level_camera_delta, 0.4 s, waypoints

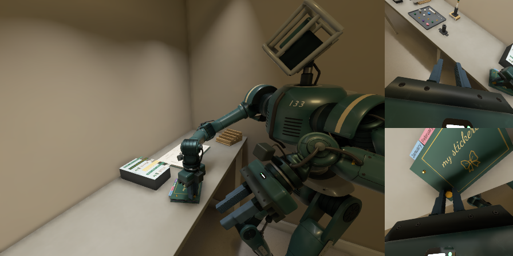R -20 478 589, 0 100 1, 67 0 75, 17. L 53 278 278, -80 60 -7, -9 -1 100, 30. Base. Camera 510, -2 31 95, 100 5 0

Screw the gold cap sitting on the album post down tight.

R501501499500539500483 L500500500 B500500500
